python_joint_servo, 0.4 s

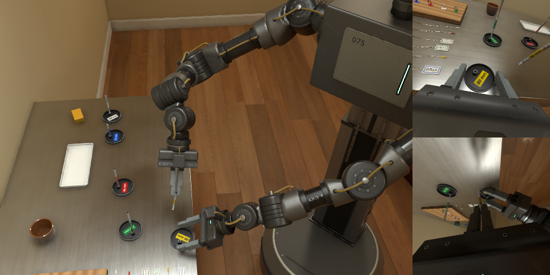R joints 43 44 -33 96 -70 -28 62, 617 -298 991, 52 34 -79, -70 69 -16, 5. L joints 54 -17 -78 29 -9 -6 -128, 675 -223 901, 56 -67 -48, -77 -64 0, 66. Torso joints 843. Camera 1123 257 1961, -53 -46 -71, -65 76 -1
right.servo_j([0.748, 0.773, -0.577, 1.682, -1.221, -0.481, 1.078])
right.gripper.move(0.005)
left.servo_j([0.943, -0.301, -1.354, 0.515, -0.152, -0.100, -2.225])
left.gripper.move(0.066)
torso.move(0.843)

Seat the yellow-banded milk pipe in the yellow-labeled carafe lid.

right.servo_j([0.913, 0.578, -0.676, 1.373, -1.224, -0.459, 1.157])
right.gripper.move(0.000)
left.servo_j([0.945, -0.307, -1.355, 0.501, -0.155, -0.095, -2.225])
left.gripper.move(0.057)
torso.move(0.842)
